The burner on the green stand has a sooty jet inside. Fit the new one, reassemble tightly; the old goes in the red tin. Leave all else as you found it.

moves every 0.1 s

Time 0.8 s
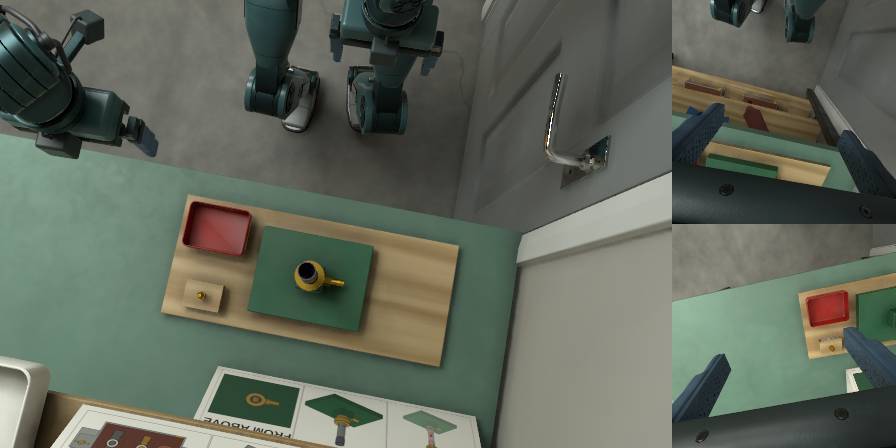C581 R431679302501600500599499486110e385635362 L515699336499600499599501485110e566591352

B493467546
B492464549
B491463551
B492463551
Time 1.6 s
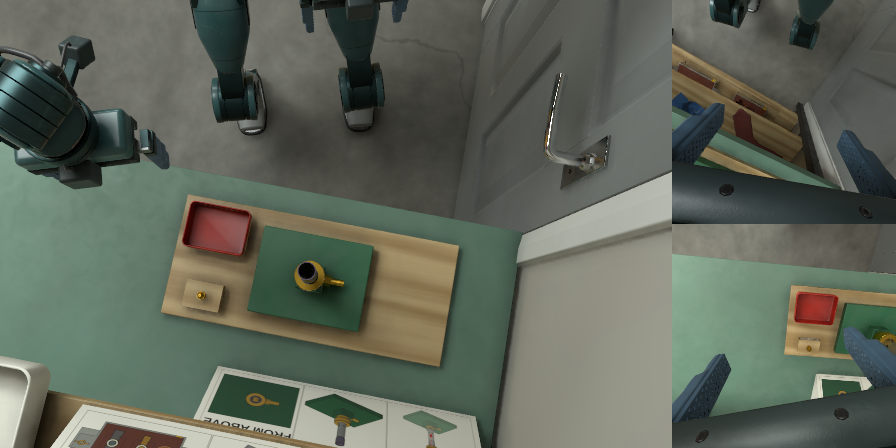C581 R435679294501600500599499515110e374635338 L505699351499600499599501514110e550591381

B494474535
B495479530
B496484523
B497490515
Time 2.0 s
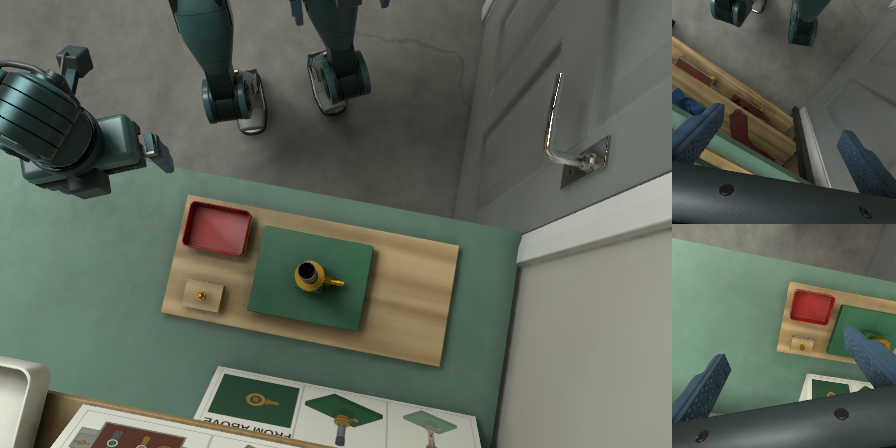C581 R436679292501600500597499523110e372635330 L502699355499600499598501522110e543591389

B498495507
hold
hold
hold
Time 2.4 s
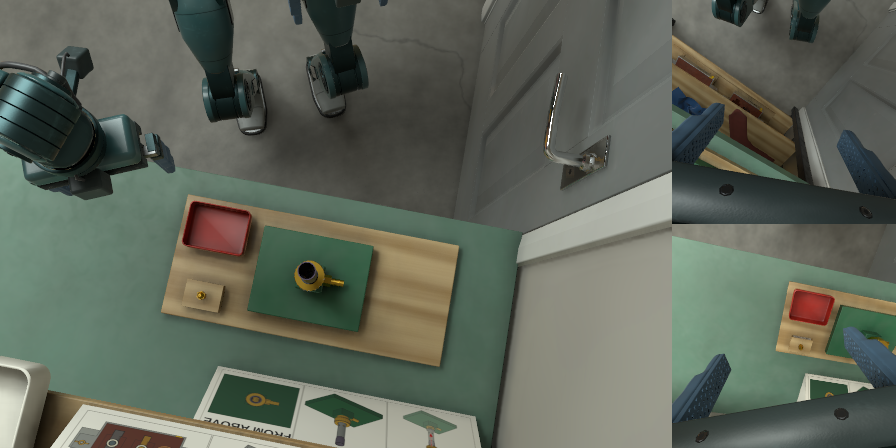C581 R436679292501600500597499524110e371635329 L501699355499600499597501523110e542591390

hold
L495501499502496501460e503504492
L489502497505491502460e506510482
L479505492510483503460e509520467
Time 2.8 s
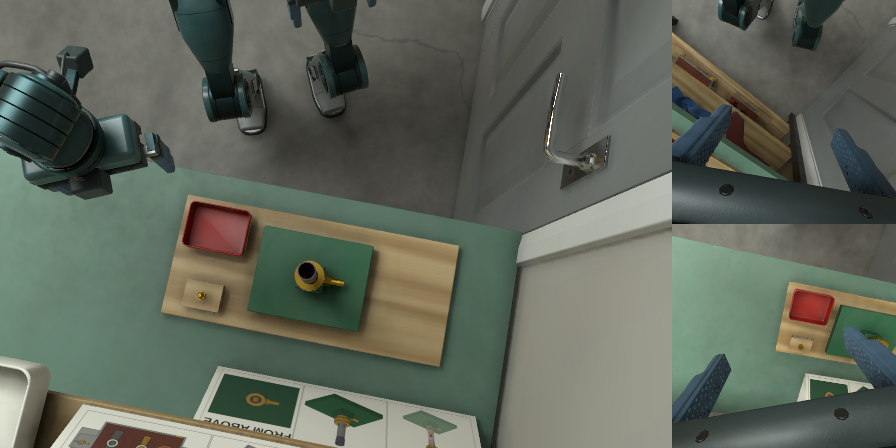C581 R436679292501600500597499524110e371635329 L498700354497600504595501532092e543593386

L470507488514475506467e510528458
L463508484515468509500e505529460
L459508481515463512500e500525466
L459508477514460514500e500522473
